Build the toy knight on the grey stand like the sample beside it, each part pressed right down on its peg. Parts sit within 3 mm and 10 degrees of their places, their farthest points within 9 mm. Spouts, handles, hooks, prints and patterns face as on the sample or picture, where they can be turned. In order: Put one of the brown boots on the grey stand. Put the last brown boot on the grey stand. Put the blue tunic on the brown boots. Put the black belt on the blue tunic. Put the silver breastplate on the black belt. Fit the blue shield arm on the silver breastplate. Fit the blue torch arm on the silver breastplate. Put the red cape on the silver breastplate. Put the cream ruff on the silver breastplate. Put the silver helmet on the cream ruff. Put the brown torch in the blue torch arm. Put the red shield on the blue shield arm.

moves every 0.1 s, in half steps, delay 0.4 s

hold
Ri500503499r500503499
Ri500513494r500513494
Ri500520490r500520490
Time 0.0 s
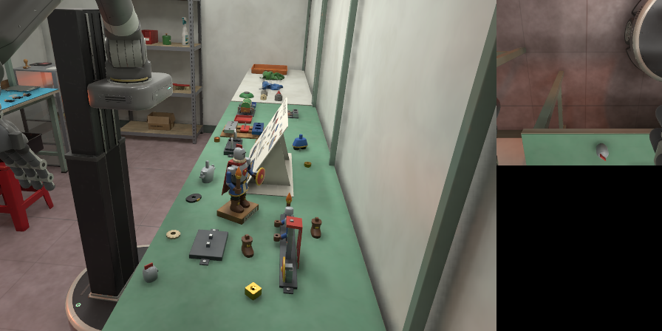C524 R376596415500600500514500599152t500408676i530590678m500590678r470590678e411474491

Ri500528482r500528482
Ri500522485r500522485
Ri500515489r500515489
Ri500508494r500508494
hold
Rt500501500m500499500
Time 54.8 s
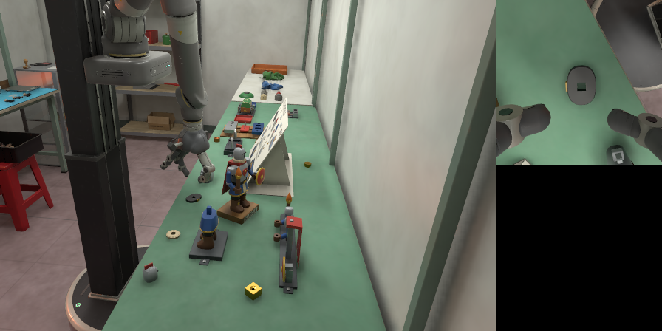C524 R458641526499600500421499561052t500461660i530623659m500537663r470625656e449480491

hold
hold
hold
R496514498500498500500
R492528496
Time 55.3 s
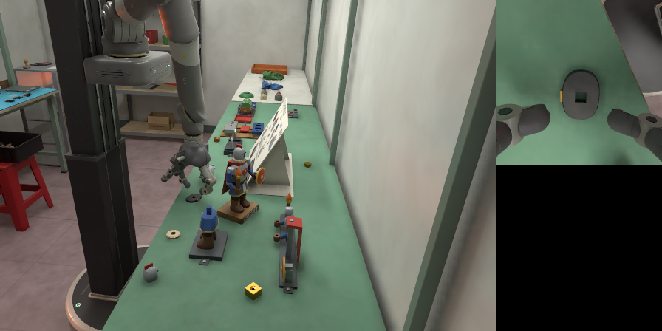C524 R457646527500600500420500560052t500461661i530623659m500537663r470625656e450486489

R492532496500498500500
R496528498
R500516500
hold
R500500500
hold
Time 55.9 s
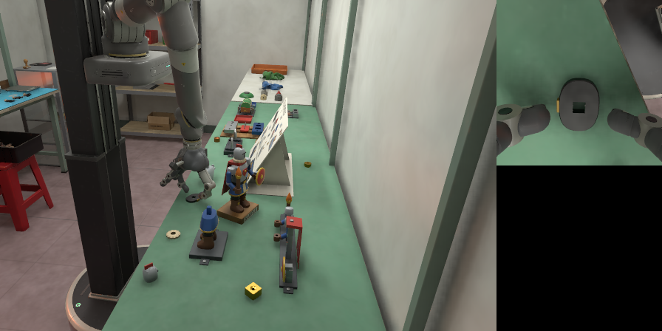C524 R456653526500600500419500559052t500461661i530623659m500537663r470625656e450493486

Rt500505497i500502498m500496497
Rm500495497
hold
Rt500503499m500496499
Rm500495500
Rm500495500
Rt500496502m500495500
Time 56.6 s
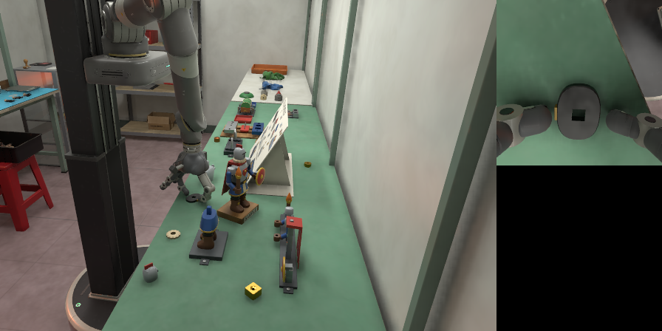C524 R456653526500600500419500559044t500465658i530622659m500532660r470625656e450494486

Rm500495500
Rm500495500
Rm500495500
Rm500495500
Rm500495500
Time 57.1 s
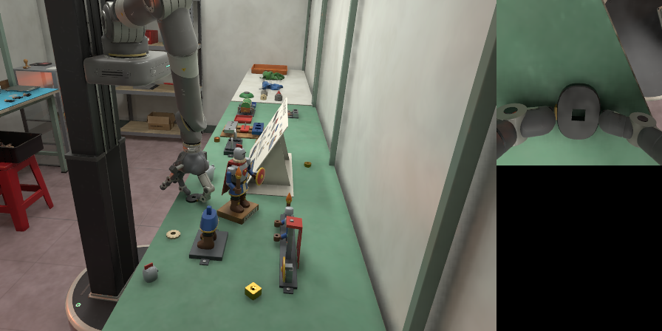C524 R456653526500600500419500559038t500464659i530622659m500526660r470625656e450494486

Rm500495500
Rm500495500
Rt500501499m500499499
Rt500506498i500501499m500493496r500496503
Rt500511496i500497502m500487492r500493506
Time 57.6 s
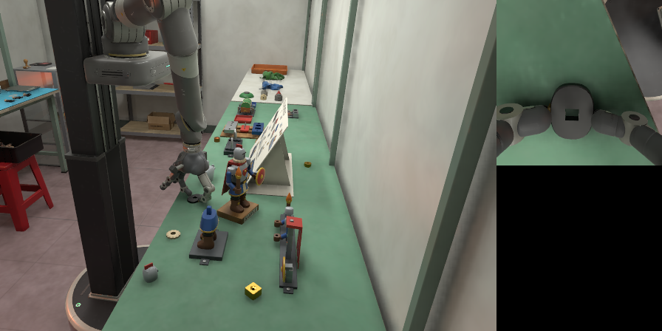C524 R456653526500600500419500559034t500463659i530622659m500520660r470625656e450494486

Rt500514495i500493505m500481489r500493506
Ri500492506r500492506
Rt500514494i500495504r500492506
Ri500498501r500492506
Ri500499500r500492505
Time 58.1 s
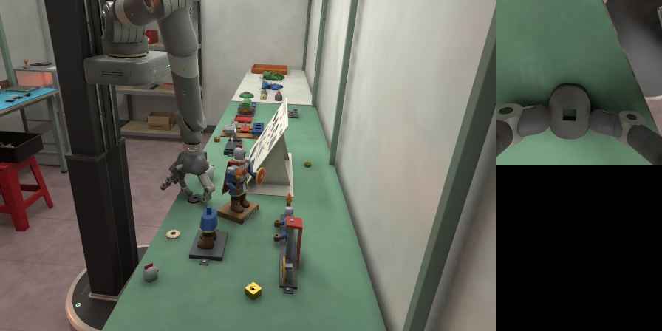C524 R456653526500600500419500559033t500462659i530618663m500518660r470621660e450494486

Rr500492505
R500498500i500495503r500492505
R500486500i500493504r500492505
R500470500i500493504r500492505
R498448497500504500500
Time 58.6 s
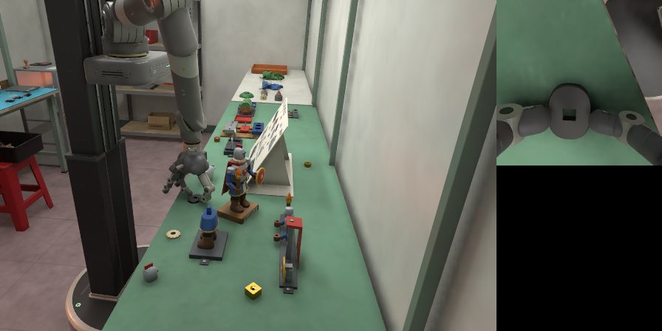C524 R456653526500600500419500559033t500462659i530608670m500518660r470608669e450494486

R498428489500510500500i500496502
R494412477500520500500
R491406465500532500500
R488418450500544500500i500497501
R488434443500554500500e446420527
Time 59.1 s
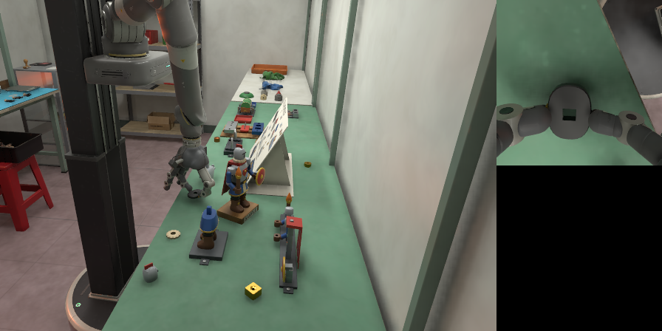C524 R456644525500600500421500561033t500462660i530601674m500518660r470599675e448481489

R487444439500558500500e456432532
R487450439500556500500i500498501e487436552
R493462451500546500500e507450553
R500472464499536498500e494470526
R499476467498532501500e464482498
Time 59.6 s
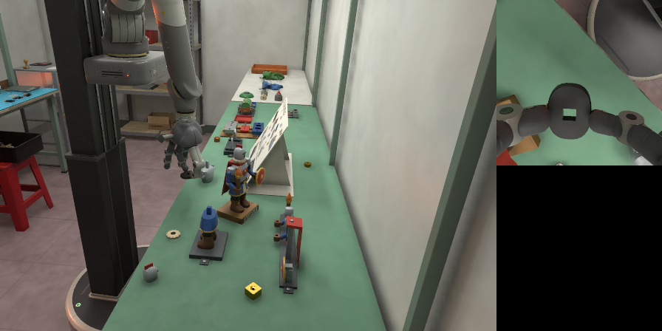C524 R453622513500600500450501587032t500462660i530596676m500518660r470598676e434455498

R496472462498536501500e444486485
R498466455500546500500e429486485
R504460446500556500500
R509460443500560500500
R515462444499562498500
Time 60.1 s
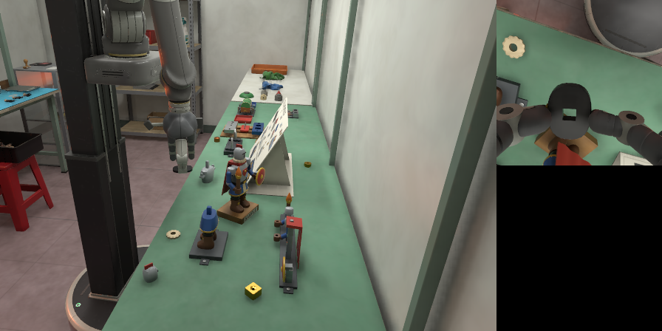C524 R452612501500600499489501599032t500462660i530595676m500518660r470598676e427447503

R522466447499562498500
R527468448500560500500
R532474447500562500500
R536482449498562501500
R541490453498560501500
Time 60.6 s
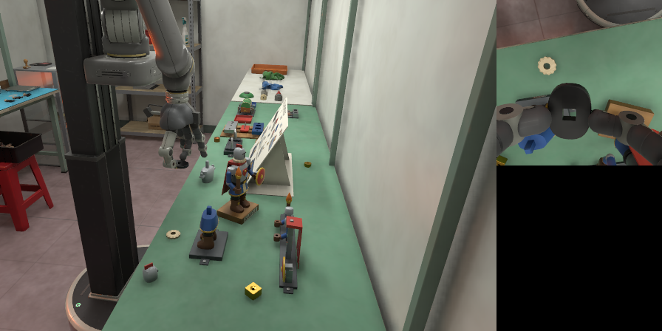C524 R454602486500600498543502590032t500462660i530595676m500518660r470598676e414443502

R546500454500560500500
R546518454500560500500e537532477
R547536456498560501500e547544473
R550550459498556501500
R546560464497548499500
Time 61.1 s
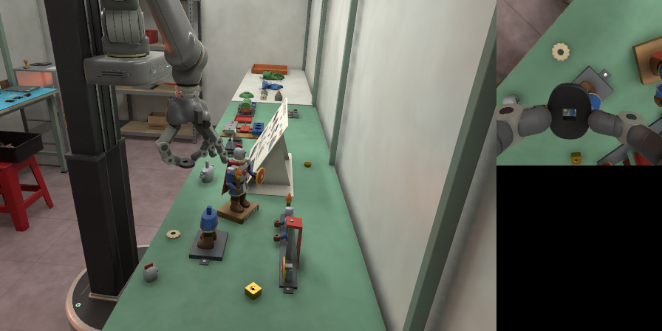C524 R464596472498600498587502550032t500462660i530595676m500518660r470598676e419446501

R534564475497538499500
R522560483497526499500
R510546490499512498500
R503530498
R498514501
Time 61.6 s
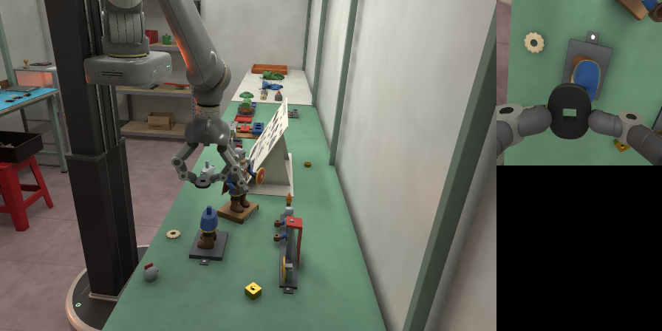C524 R477609461497600499600503499032t500462660i530595676m500518660r470598676e433461493

hold
hold
hold
R500500500
R500504500500498500500
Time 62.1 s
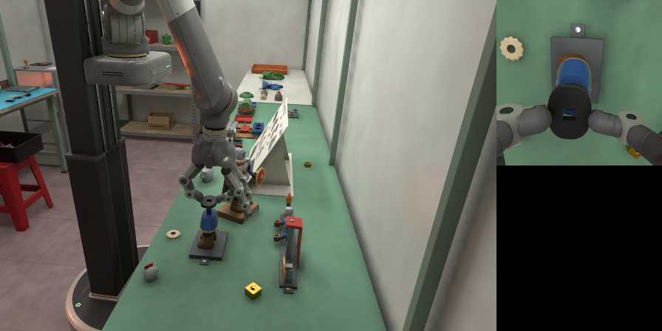C524 R479618459497600499599503490032t500462660i530595676m500518660r470598676e437466491

R500508500
R500510500500498500500
R500510500
R500510500
R501510502
R501510502
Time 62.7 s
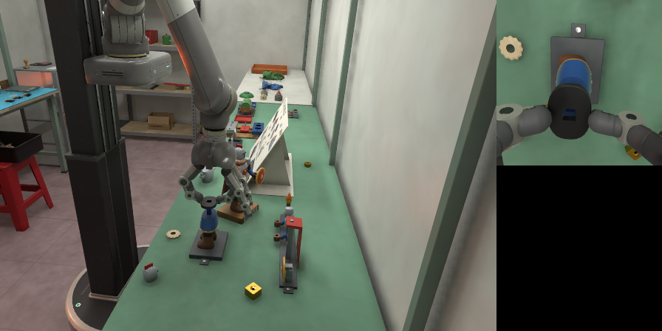C524 R479620459497600499600503492032t500462660i530595676m500518660r470598676e437467490

R500510500
R500512500
R499512503
R499512503
R499512503
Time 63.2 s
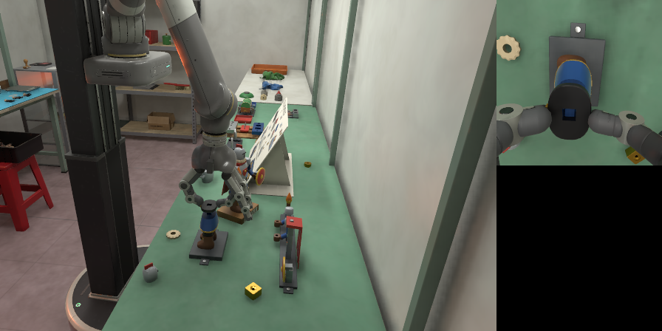C524 R479622459497600499600503492033t500462659i530595676m500518660r470598676e438469490

R499512503
R500512500
R500512500
R498512501
hold
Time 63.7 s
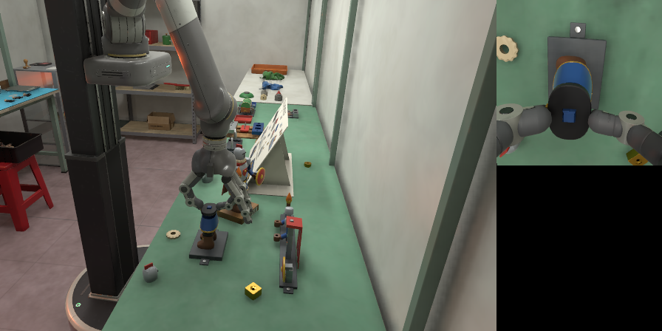C524 R479624459497600499600503492033t500462659i530595676m500518660r470598676e439471489

hold
R501504502
R501506502
R498508501
Rm500482490r500500499
